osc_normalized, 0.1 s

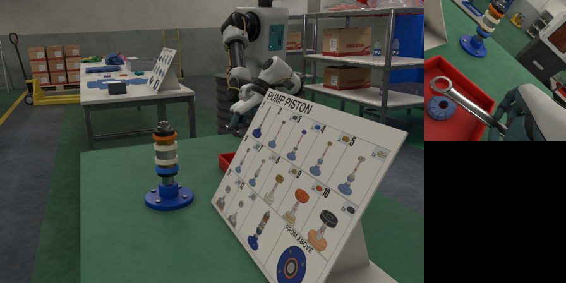R 490 -532 883, -2 -7 -100, -23 -97 7, 6, tips 17 32 106, 18 61 109, 6 45 63, -10 42 57, -22 41 51. Base. Camera 1348 -1259 1209, -78 56 -29, 59 81 -4

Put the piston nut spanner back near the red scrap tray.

[0.002, 0.003, 0.001, 0.000, 0.000, 0.000, 1.00, 0.000, 0.000, 0.000, 0.000, 0.000, 0.000, 0.000, 0.000, 0.000, 0.000, 0.000, 0.000, 0.000, 0.000, 0.000, 0.035, 0.088, 0.028]
